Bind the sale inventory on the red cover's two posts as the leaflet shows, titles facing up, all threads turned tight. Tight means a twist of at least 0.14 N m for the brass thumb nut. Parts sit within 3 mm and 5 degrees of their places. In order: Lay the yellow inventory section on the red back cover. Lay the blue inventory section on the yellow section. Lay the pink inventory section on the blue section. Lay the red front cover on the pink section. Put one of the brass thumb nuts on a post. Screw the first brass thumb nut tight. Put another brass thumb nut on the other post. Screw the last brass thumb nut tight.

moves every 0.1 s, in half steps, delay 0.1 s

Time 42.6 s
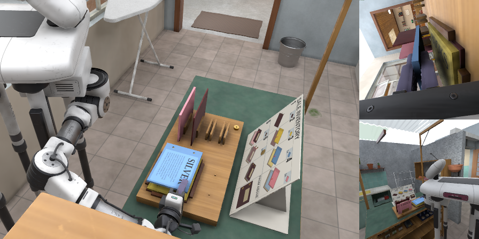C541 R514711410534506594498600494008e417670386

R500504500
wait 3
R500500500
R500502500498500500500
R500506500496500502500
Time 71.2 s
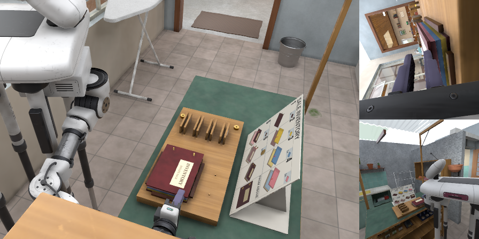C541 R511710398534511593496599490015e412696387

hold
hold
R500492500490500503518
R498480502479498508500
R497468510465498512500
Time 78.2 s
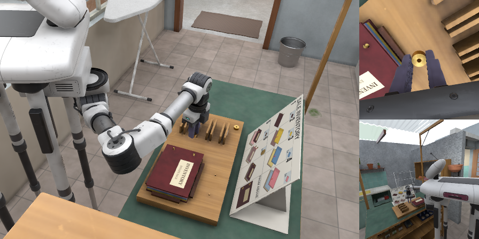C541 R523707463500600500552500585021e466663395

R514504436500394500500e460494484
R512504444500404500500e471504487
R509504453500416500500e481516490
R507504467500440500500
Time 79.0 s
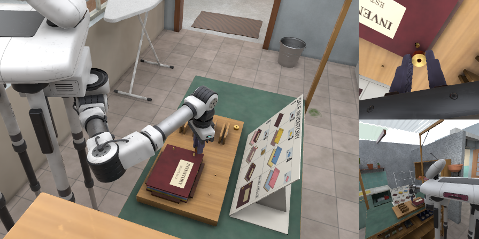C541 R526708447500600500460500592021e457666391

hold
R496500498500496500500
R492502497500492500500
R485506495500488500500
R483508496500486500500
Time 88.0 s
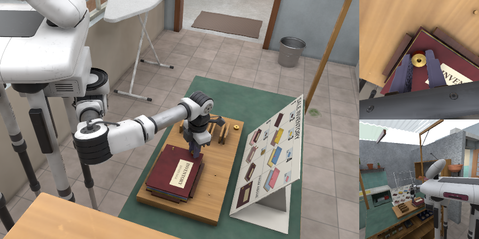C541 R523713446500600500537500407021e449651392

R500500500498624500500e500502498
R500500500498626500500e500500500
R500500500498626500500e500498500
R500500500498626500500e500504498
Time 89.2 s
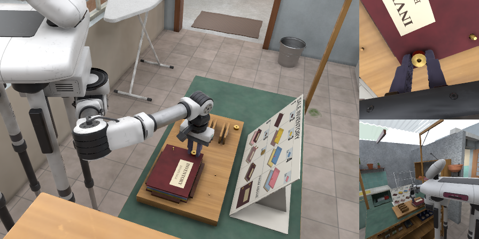C541 R523713446501600501413500549021e449648393

hold
R500500500500500500500
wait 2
R500500500500450500500
R500498500500400500500
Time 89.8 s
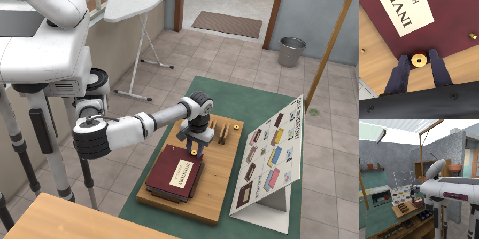C541 R523713446500600500413500550031e449648393

R500500500500376500500
R500500500500376502500
R500500500502374502500e511546489
R500500500502374500500
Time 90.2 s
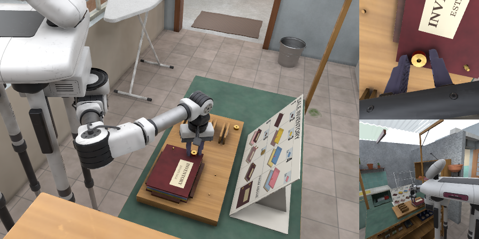C541 R523713445500600500404500474031e450655391

R500502500502374500500
R500500502500376500500
R500500500500376500500
R500500500500374500500
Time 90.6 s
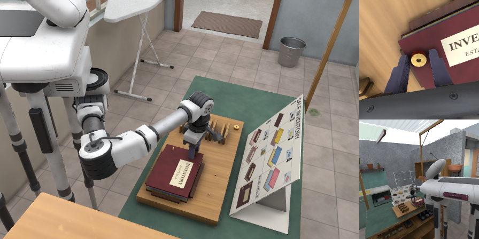C541 R523713446500600500461500408031e452663390

R500500500502374500500e504522498
R500500500502376500500e498498500
R500500500502376500500
R500500500500374500500e502506500
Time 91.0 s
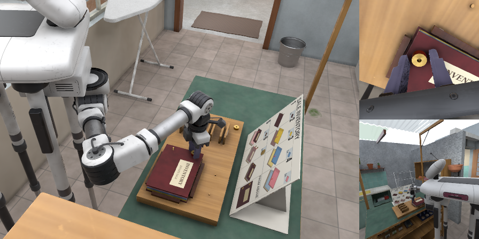C541 R523713446500600500548500412031e453667389

R500500500500374500500e500492502
R500500500500376500500
R500500500502376500500e504514500
R500500500502374502500e500498500
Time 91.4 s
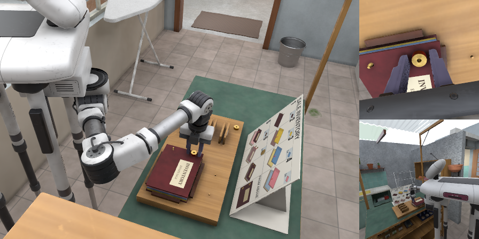C541 R523713446500600500598500482031e453667389

R500500500500374500500e498494500
R500500500500376500500
R500500500502376500500e496492500
R502500500502374502500
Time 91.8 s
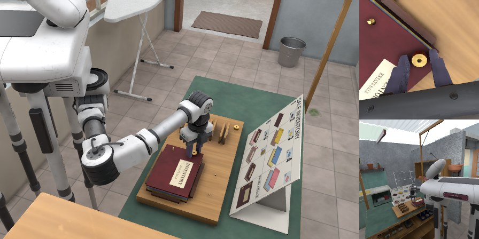C541 R523713446501600500575500566031e453668389

R500500498500374500500
R500500500500384500485
R500500500500426500500
R500500500500470500500
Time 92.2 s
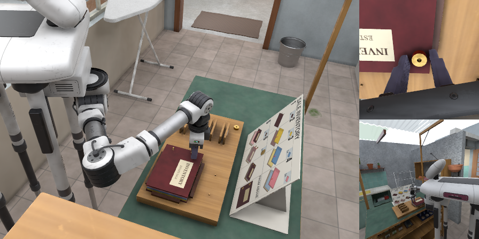C541 R523713445500600500497500600031e454670389

hold
hold
hold
R500500500
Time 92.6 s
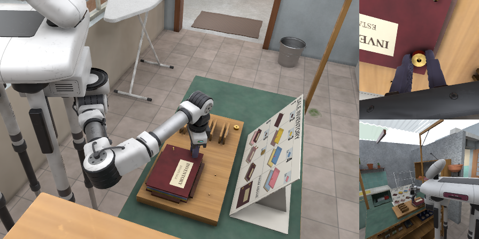C541 R523713445500600500484500599020e454671389

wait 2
R500500500500550500500
R500500500500600500500
R500500500498622500500
R500500500498624500500
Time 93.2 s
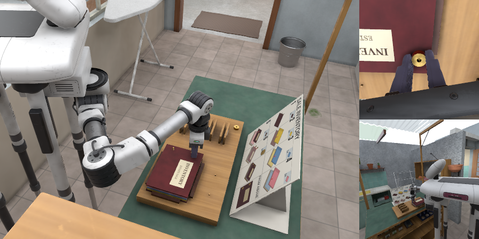C541 R523713445500600500518499598020e453669389

R500500500498626500500e490462503
R500500500500626500500
R500500500500626500500
R500500500498624500500
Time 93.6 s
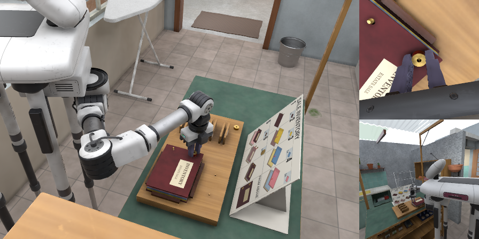C541 R523713445500600500588500547020e452661390

R500500500498624500500
R500500500498626500500
R500500500498626500500
R500500500498626500500e498486504
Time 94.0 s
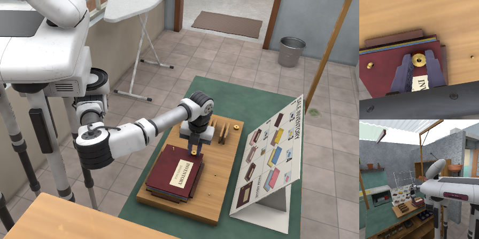C541 R523713445500600500592500461020e450653392

R500500500498624500500e498496500
R500500500498624500500e500508496
R500500500498626498500
R500500500498626500500e500504498
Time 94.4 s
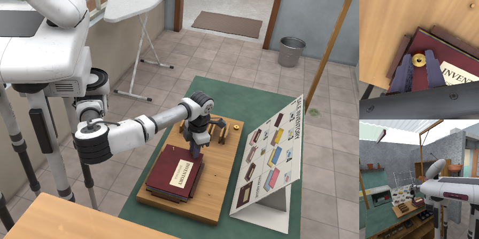C541 R523713445500600500527500404020e450651392

R500500500498626500500e502502500
R500500500498624500500e502506498
R500500500498624500500e500498500
R500500500498626500500e500494502
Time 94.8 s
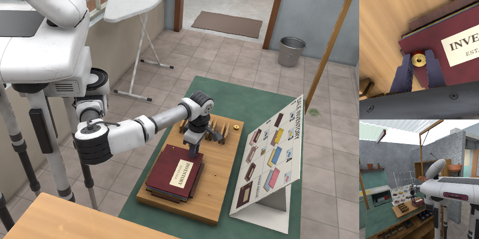C541 R523713446500600500441500419020e449651392

R500500500498626500500e500500500
R500500500498626500500
R500500500498626500500e495468511
R500500500498618500511e498490502
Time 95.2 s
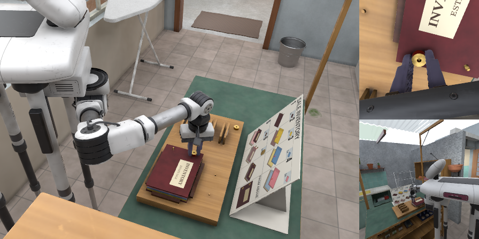C541 R523713446500600500400500496020e449650393

R500500500500574500500e502512496
R500498500500528500500
hold
R500500500500500500500
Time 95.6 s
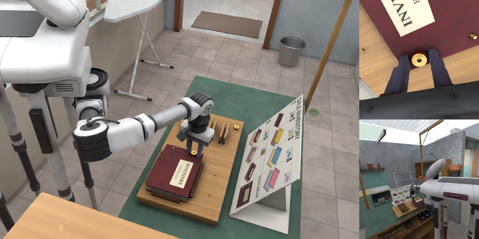C541 R523713445500600500413500549031e449649393

hold
hold
hold
R500500500500450500500
